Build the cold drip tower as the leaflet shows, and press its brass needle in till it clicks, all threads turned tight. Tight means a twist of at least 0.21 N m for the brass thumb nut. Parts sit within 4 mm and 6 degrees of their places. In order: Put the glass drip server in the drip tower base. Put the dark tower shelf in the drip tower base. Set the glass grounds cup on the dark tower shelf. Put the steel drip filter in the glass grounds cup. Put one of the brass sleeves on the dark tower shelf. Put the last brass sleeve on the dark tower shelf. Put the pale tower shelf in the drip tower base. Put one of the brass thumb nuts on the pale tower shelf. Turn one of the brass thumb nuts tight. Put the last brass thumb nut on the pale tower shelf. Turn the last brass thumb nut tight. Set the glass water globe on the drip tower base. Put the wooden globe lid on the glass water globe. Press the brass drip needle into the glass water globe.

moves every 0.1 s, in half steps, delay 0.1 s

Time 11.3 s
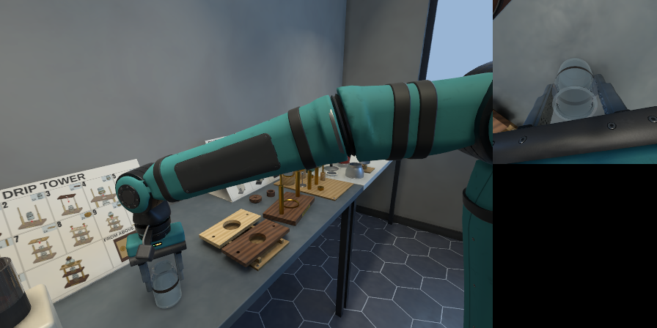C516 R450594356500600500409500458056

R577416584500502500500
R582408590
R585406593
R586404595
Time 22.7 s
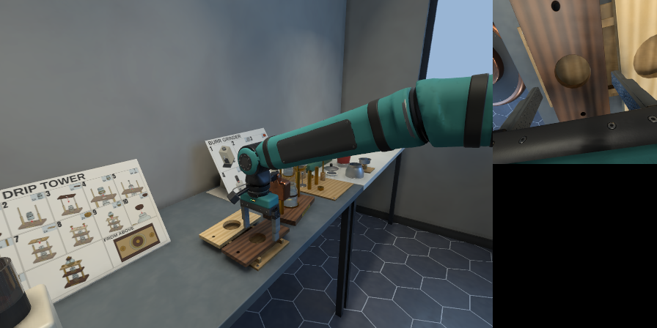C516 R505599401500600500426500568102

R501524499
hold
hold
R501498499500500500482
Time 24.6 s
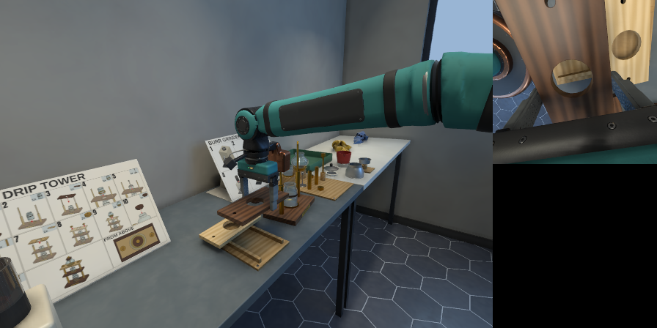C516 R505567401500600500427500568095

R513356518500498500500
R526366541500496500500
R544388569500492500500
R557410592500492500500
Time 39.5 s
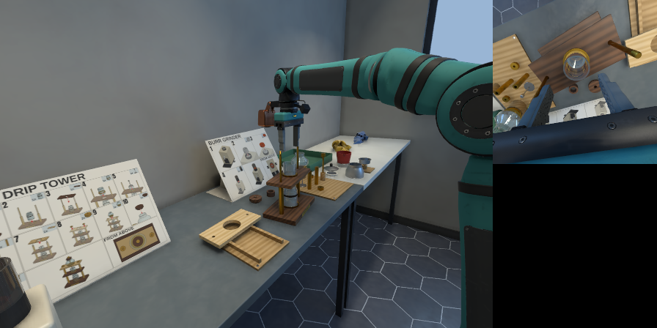C516 R537541458500600500425500434047

R527490619500488500500
R534524623500488500500
R538556616500488500500
R542582602500488500500
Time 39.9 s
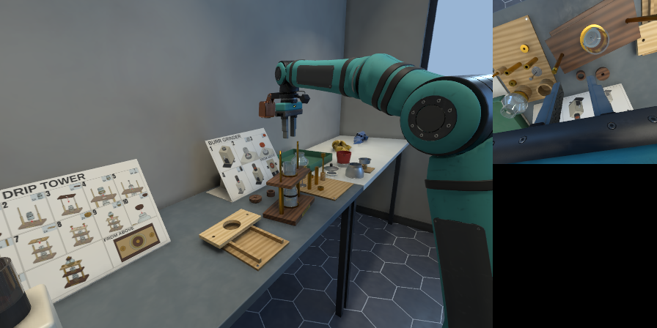C516 R541539475500600500429500430036

R542598591501490499500
R544608584501490499500
R547610581501490499500
R550612579500490500500
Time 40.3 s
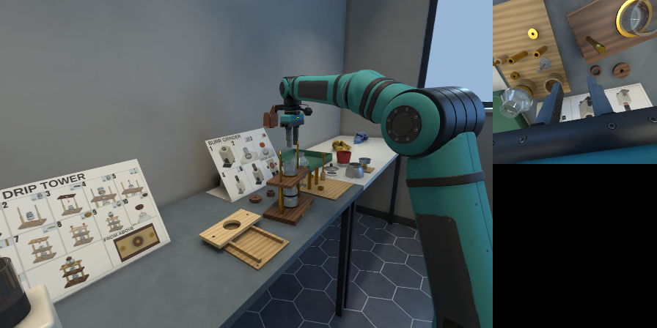C516 R548554490500600500432500426036

R553610576500490500500
R555608572500492500500
R555600566503492500500
R548588553503494500500
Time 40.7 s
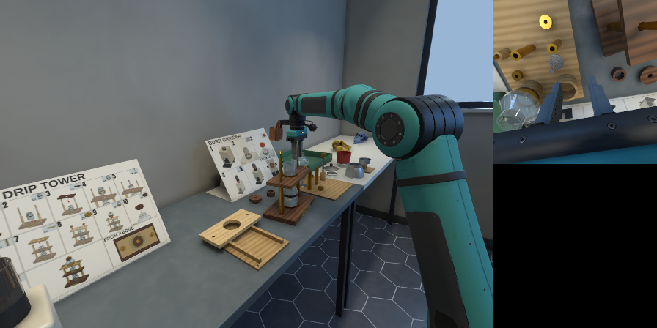C516 R556572502500600499436499423036

R538568539
R523546522500496500500
R512524510
R506510503
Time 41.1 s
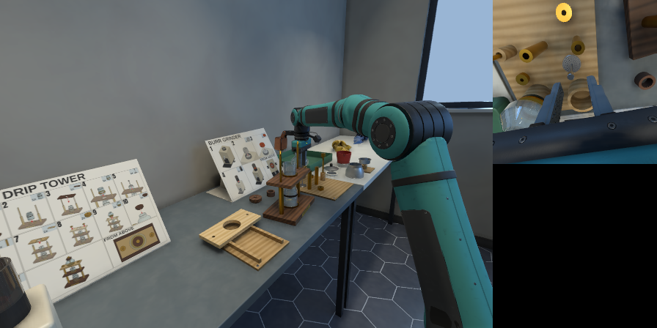C516 R561582508500600500438500421036

hold
hold
hold
R501512499
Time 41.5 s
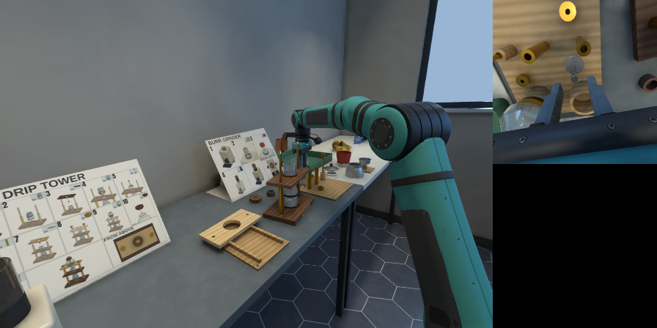C516 R562583509500600500439500421036

R501526499
R501534499
R500534497
R502522496
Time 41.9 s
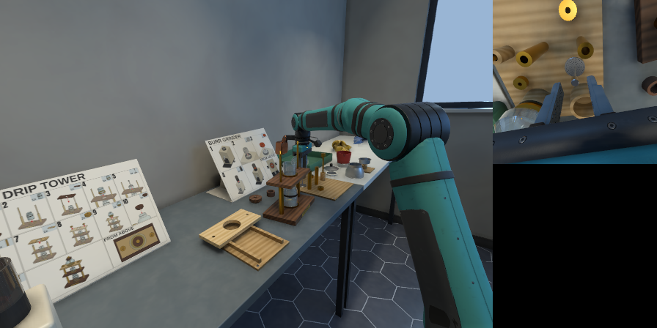C516 R562588509500600499439499421036

hold
hold
R500498497501500499464
hold
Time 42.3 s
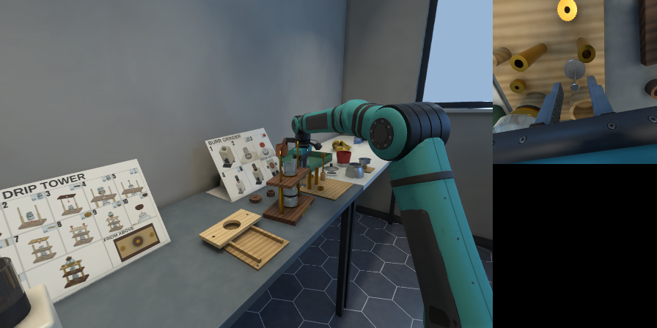C516 R562590509500600500439500421036

hold
hold
hold
hold
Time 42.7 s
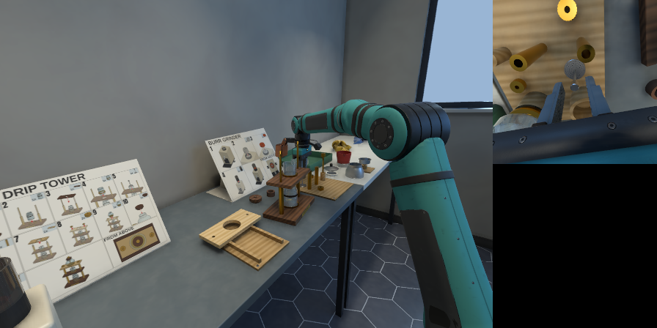C516 R562590509501600500439500421011

hold
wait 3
R501472499
R501444499
R501406499
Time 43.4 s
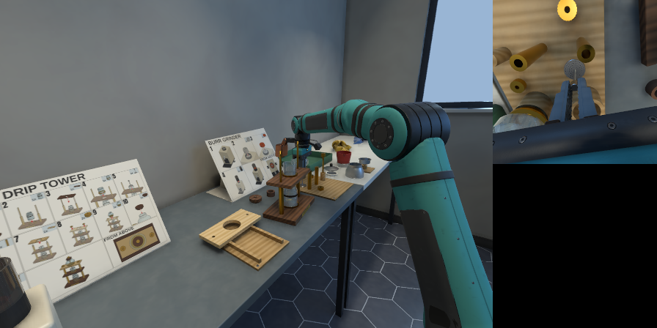C516 R562589509501600500439500421011

R500378497
R498360491
R494352484
R486356464
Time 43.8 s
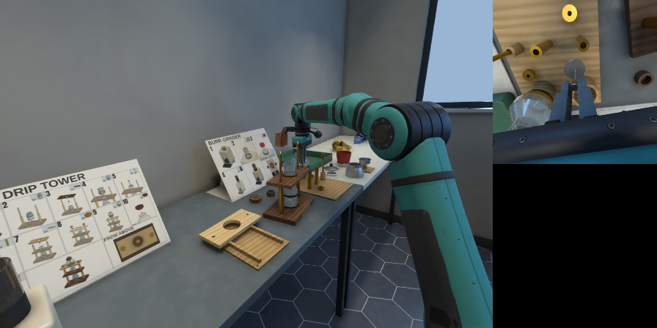C516 R562571509500600500439500421011

R478360447
R471366429
R468370421
R466374418
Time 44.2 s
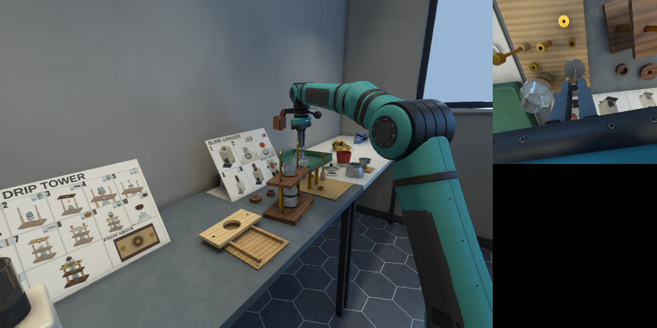C516 R558550501501600500439501421011

R464376416
R464378416
R466384418
R465404421
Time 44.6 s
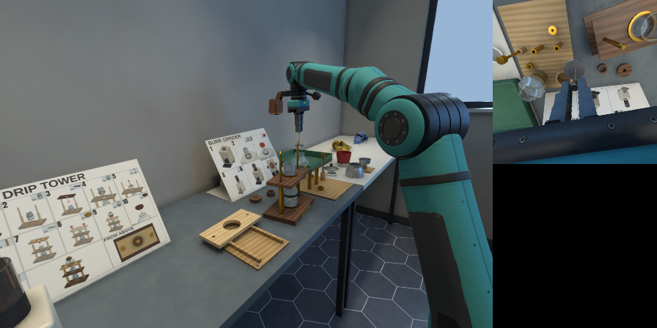C516 R553532489501600500439501421011

R467428419
R460458406
R451480390
R450510386
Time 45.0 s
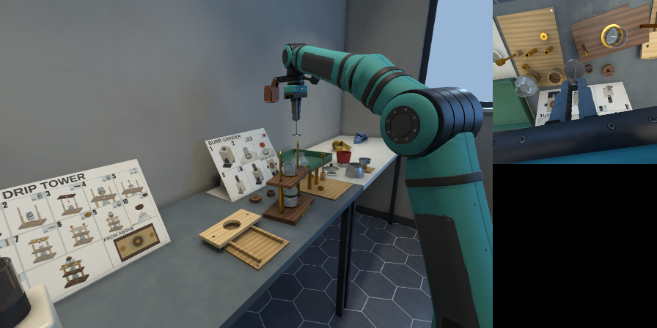C516 R547521477501600500439500421011

R453538392
R460566406
R468580421
R476576441
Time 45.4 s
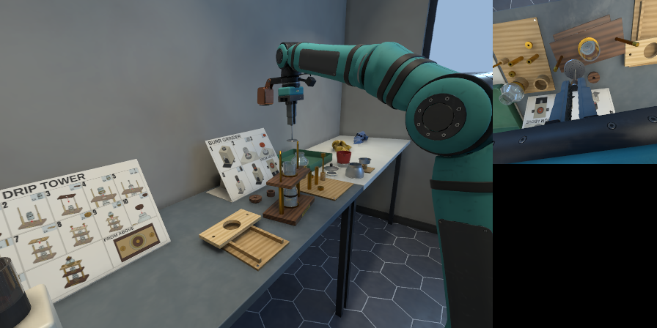C516 R540527461501600500439501421011

R484562458
R491540476
hold
hold
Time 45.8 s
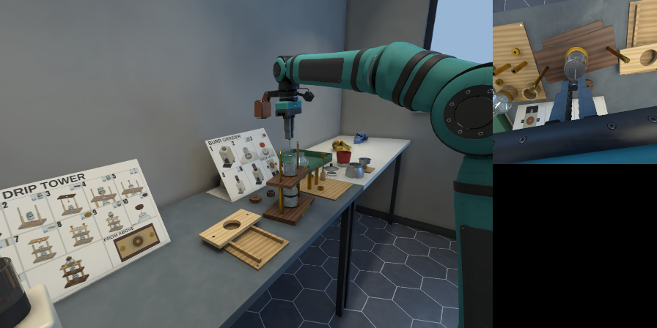C516 R537537455501600500439500421011

hold
hold
R500510497
R500524494
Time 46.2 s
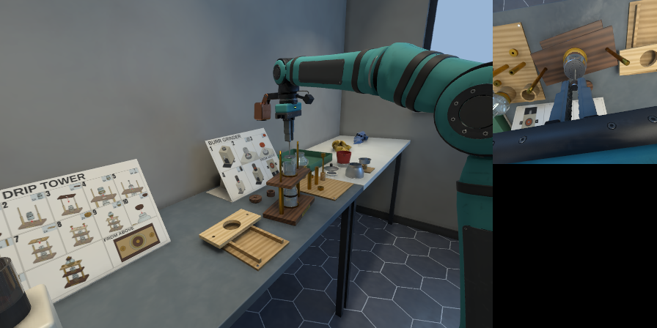C516 R537538455501600500439500421011

R500534494
R500536494
R500542497
R500550497
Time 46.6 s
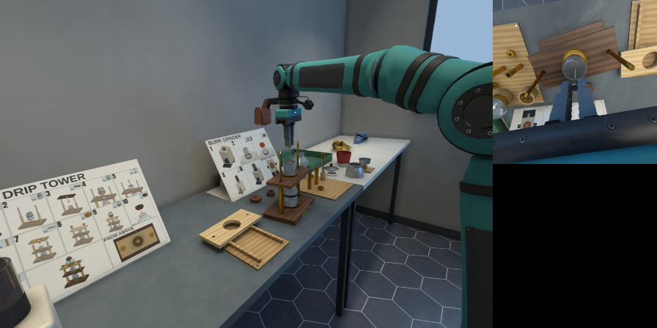C516 R537544454501600500439500421011

R500564497
R500572497
R500568497501500501500
R500554497
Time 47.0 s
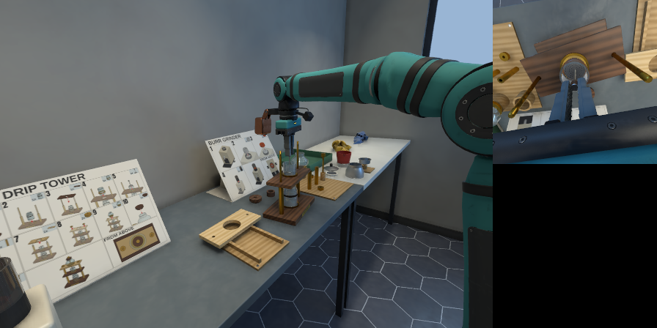C516 R537554454501600500439500421011

R502532496
hold
hold
hold
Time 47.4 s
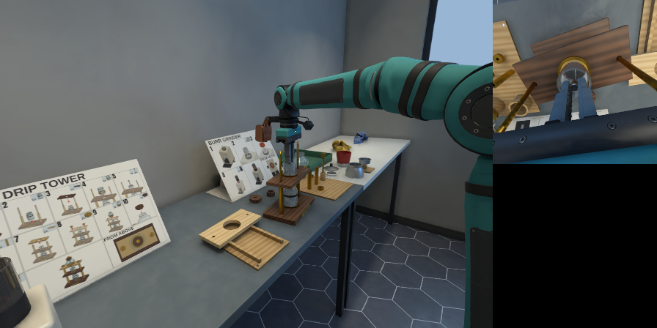C516 R537558454500600500439500421011

hold
R500500497500500500520
hold
hold
hold
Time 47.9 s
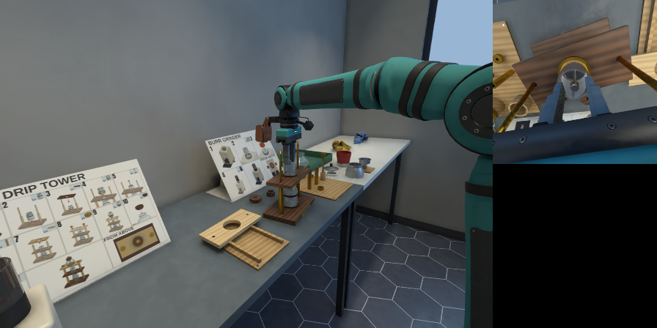C516 R537559454500600500439500421030

R501482499
R506458500500498500500
R517428506500496500500
R533400513500492500500
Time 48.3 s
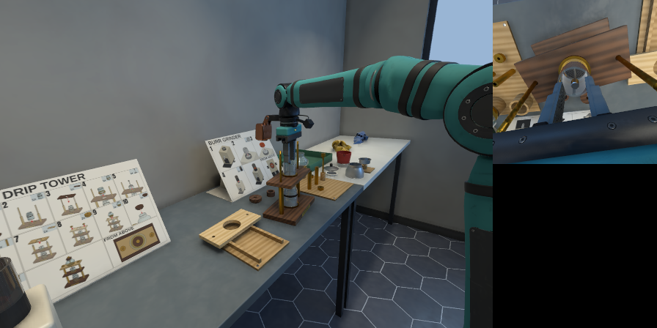C516 R537556455500600500439500421031

R551396524500486500500
R565408533500482500500
R574438543500478500512
R579472558500474500500
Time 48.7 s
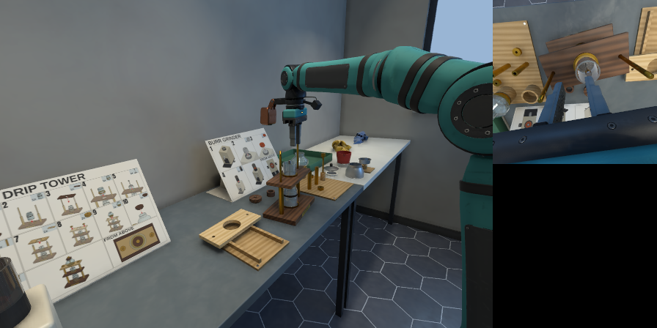C516 R545542458500600500445500417031

R579512569500472500500
R571552578501472499500
R563584584500472497500
R556600585500472497500
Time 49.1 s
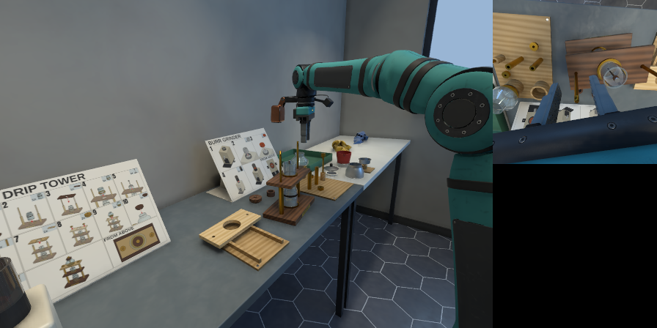C516 R557545471500600500459500409043

R550608587500472500500
R545608591500472500500
R540606591500474500500
R531598591501474499500
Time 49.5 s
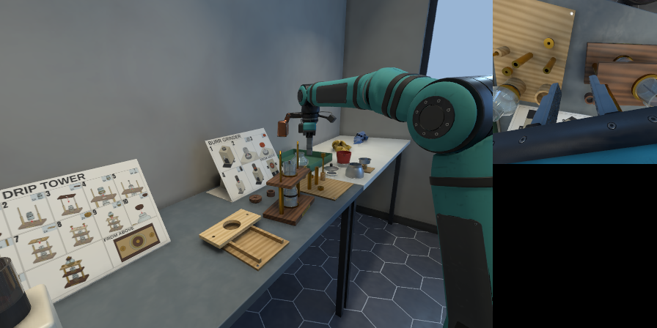C516 R564562485500600499473499404043

R523586579501478499500
R514566563503482500500
R509542543
R505522523
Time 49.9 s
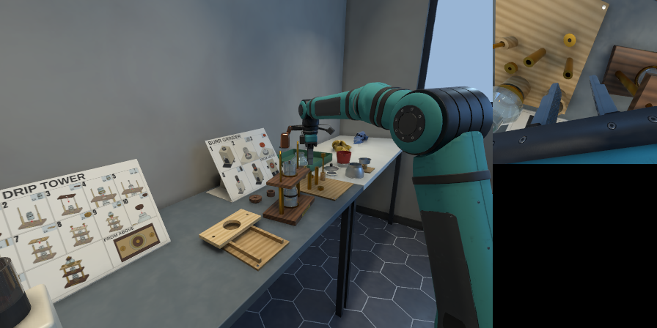C516 R567574496500600500483500401043

hold
hold
R501498499
hold
hold
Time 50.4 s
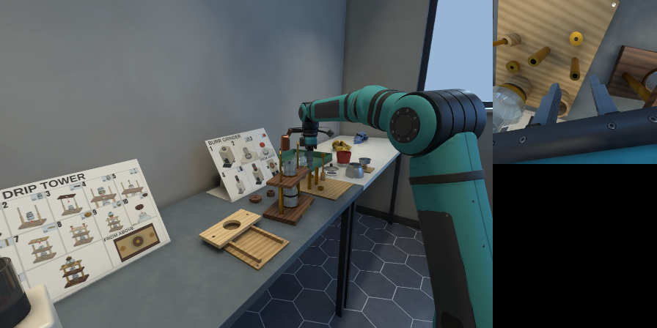C516 R568576498500600500484500401043

R501514499
R500534497
R500556497
R502566496
R502564496
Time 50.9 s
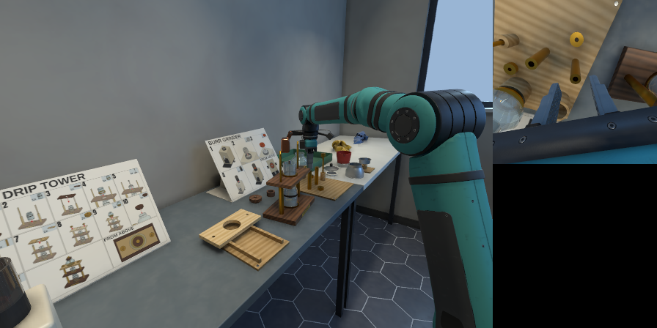C516 R568581498500600500484500401043

R503554497
R500542497
R500532497
R500520497
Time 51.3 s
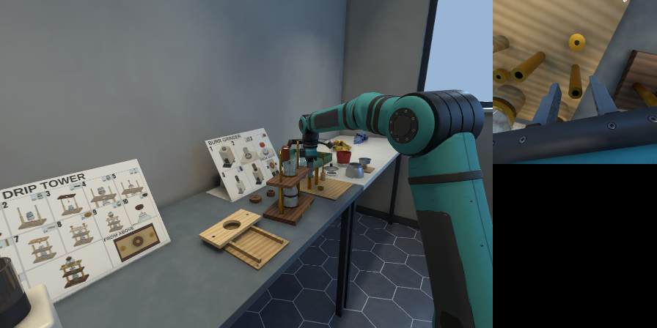C516 R568590497500600500484500401043

hold
hold
R500498497500500500466
hold
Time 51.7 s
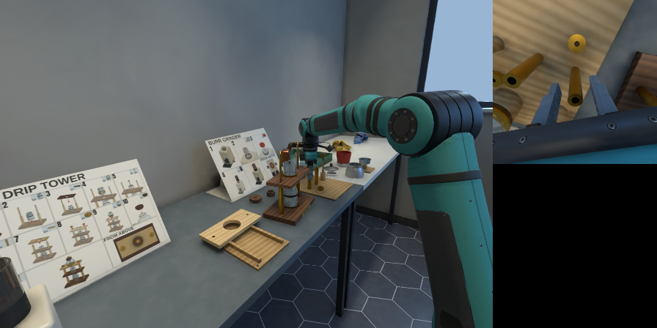C516 R568592498500600500484500401041

hold
hold
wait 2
R500474497
R500448497
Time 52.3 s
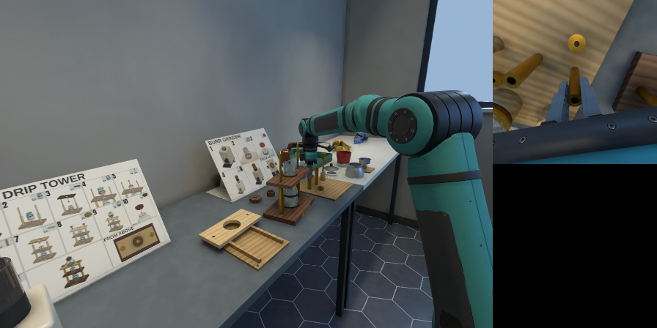C516 R568592497500600500484500401017

R499410496500498500500
R496382490
R488366481500496500500
R480360469500496500500
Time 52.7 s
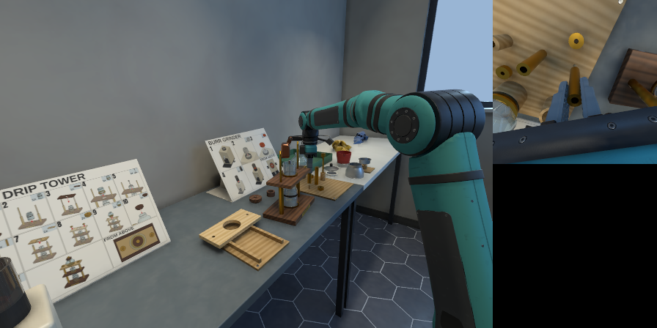C516 R567580497500600500485500401017

R474360459500494500500
R468362453500494500500
R464362449500494500500
R464364449500494500500
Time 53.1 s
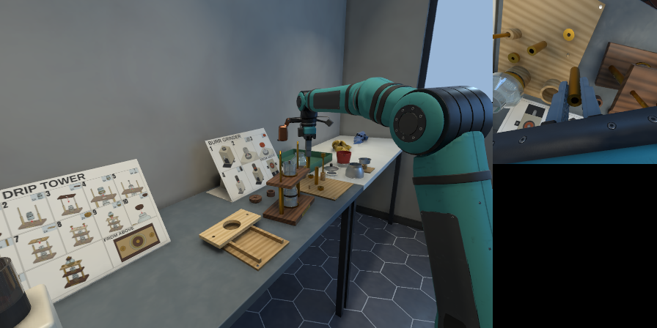C516 R563559492500600500488500401017

R464364449500494500500
R466364447500492500500
R464364446500492500500
R463370444499492501500
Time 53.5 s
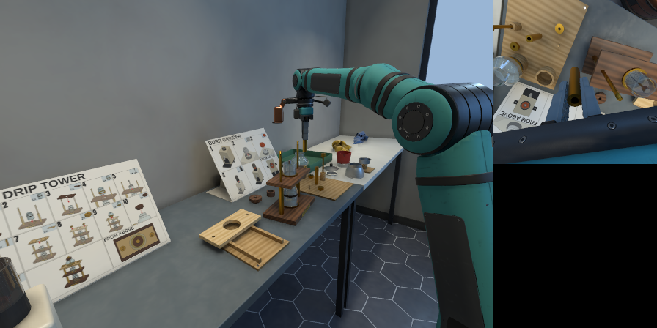C516 R558538484500600501491501400017

R459390440499492501500
R456416440500492500500
R463450447500492500500
R474476459
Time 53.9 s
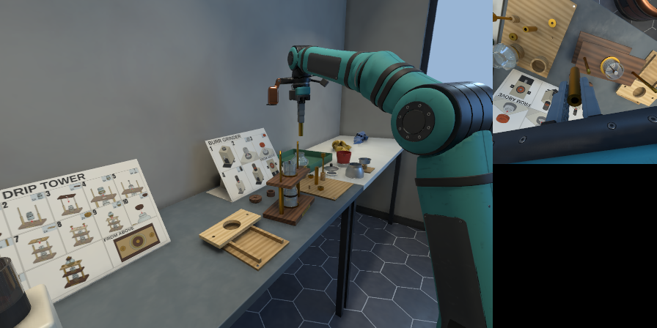C516 R551522476500600500496500400017

R486492475
hold
hold
hold
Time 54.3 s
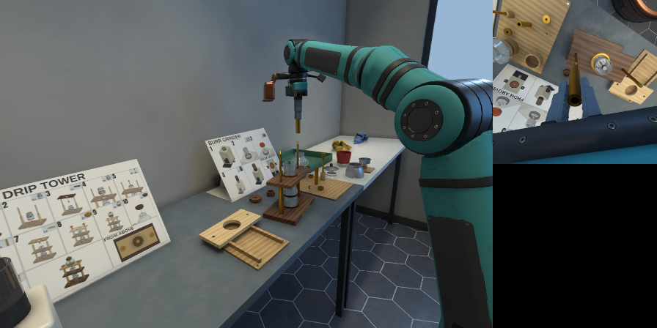C516 R549521472500600500497500400017

hold
R499512496
R497526494
R497536494
R500536494
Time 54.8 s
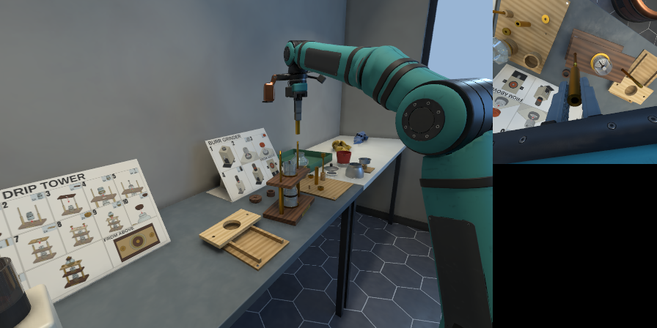C516 R548522472500600500497500400017

R502536496
R502534496
R500540497
R500548497
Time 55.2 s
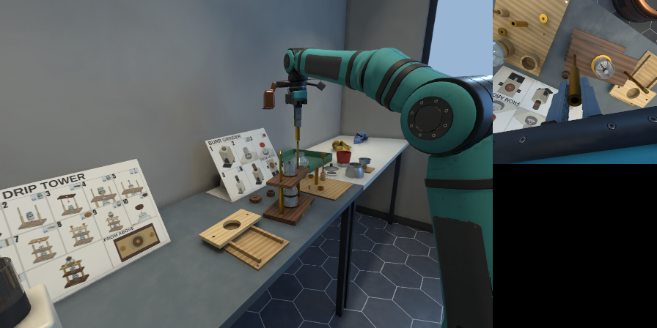C516 R548529472500600500497500400017

R500562497
R500574497
R500582497
R500586497
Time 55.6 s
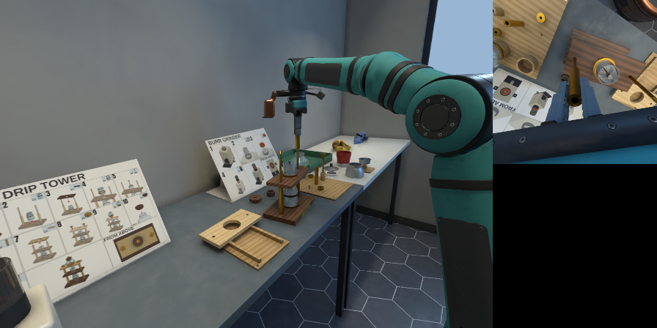C516 R548539472500600500497500400017

R502584496
R502580496
R502564496
R500548497
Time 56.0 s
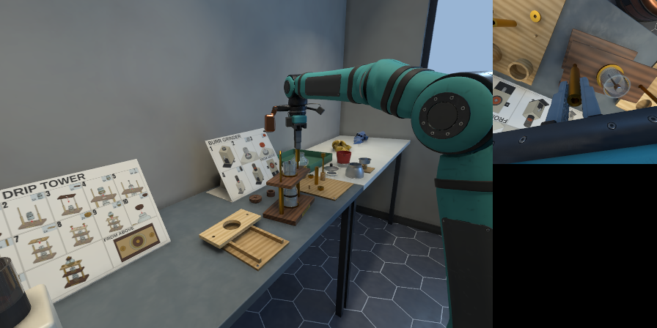C516 R548553472500600500497500400017

R500528497
hold
hold
hold
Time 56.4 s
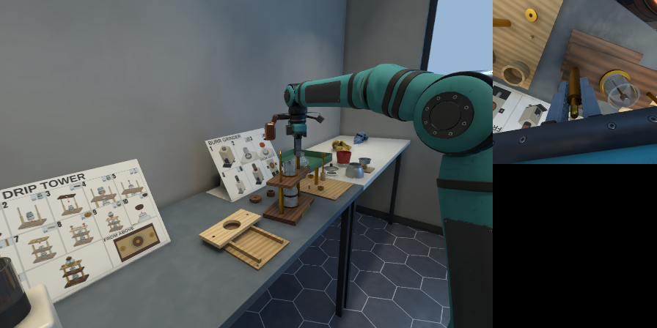C516 R548557472500600500497500400017

R500496497
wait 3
R500498497500500500519
hold
hold
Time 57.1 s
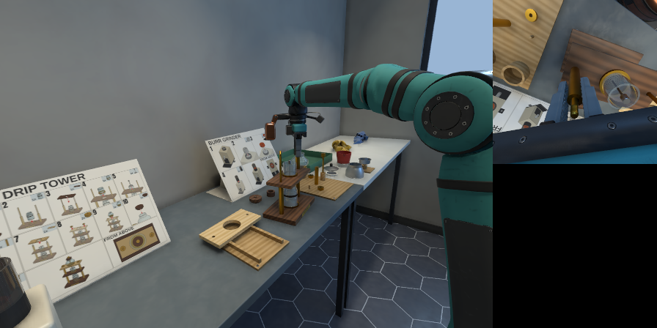C516 R548557472500600500498500400036

hold
R500494497
R500476497
R500452497
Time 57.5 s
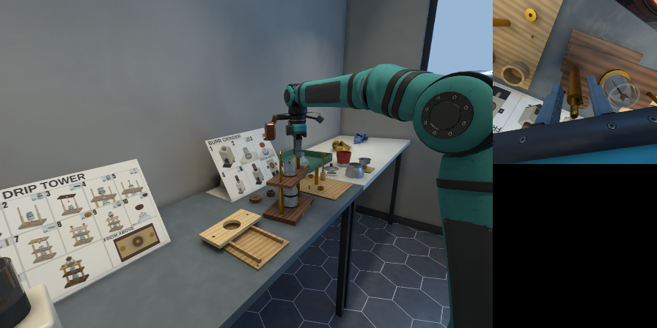C516 R548557472500600500498500400036

R502418496
R503388497
R515384513500494500500
R530400533500488500506
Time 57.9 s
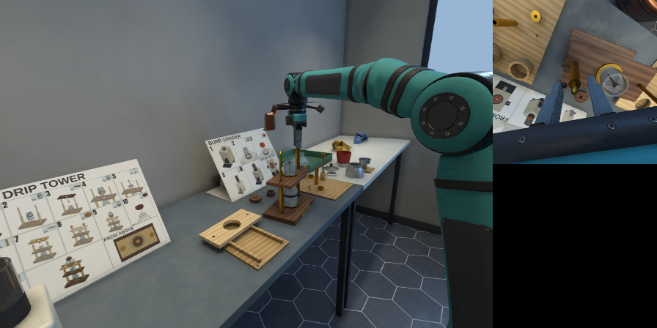C516 R549543472500600500498500400036

R551448559500480500500
R567498580500474500500
R575544588500472500500
R575576588499472499500
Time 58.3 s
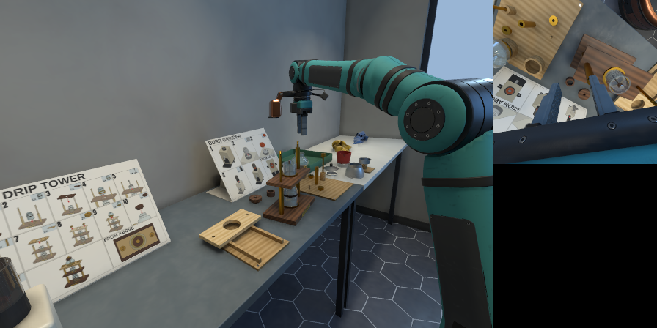C516 R557539483499600500510500400042

R571594584501472499500
R567604580501474499500
R566610578501474499500
R564612577500476500500
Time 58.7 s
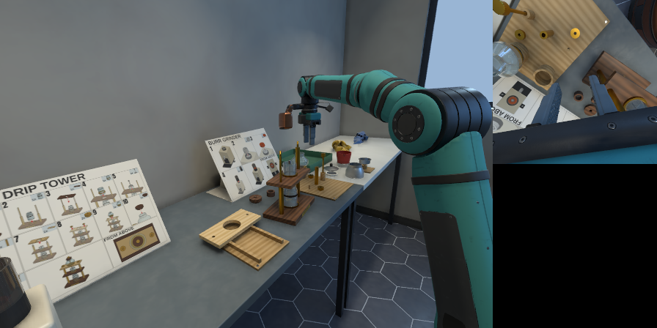C516 R567554496500600500524500403042

R562606574500476500500
R558600566500478500500
R548582556501482499500
R538564541501486499500
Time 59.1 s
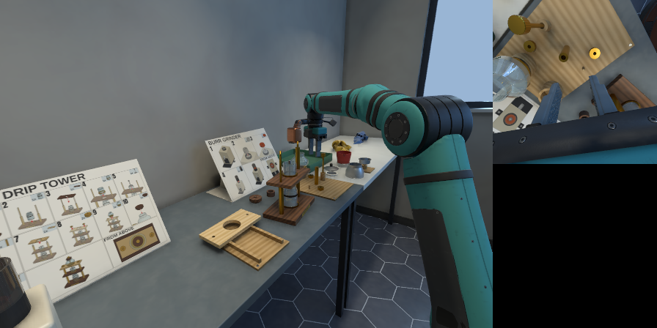C516 R576569505500600499534499406042

R523538525
hold
R506504503
hold
